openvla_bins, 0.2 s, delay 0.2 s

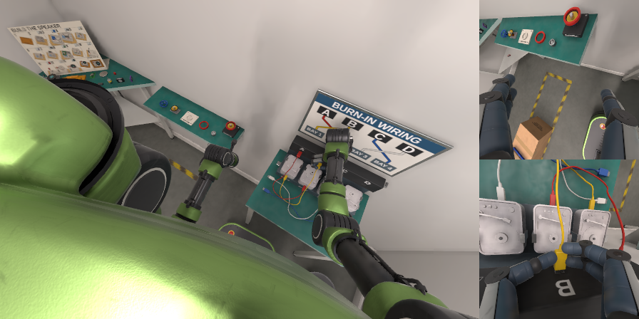R 375 39 914, -24 39 89, -90 -44 -5, 7, tips 0 -11 127, 12 12 130, -12 15 131. L -82 -26 915, -28 -19 94, 85 41 34, 126, tips 0 75 145, 12 -74 147, -12 -74 147. Base. Camera 998, 0 -43 -90

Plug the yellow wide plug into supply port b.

129 126 129 128 128 128 0 128 128 128 128 128 128 128 128 128 128 128 128 128 128 128 255 128 128 128 128 128 128 128 128 128 128 128 128
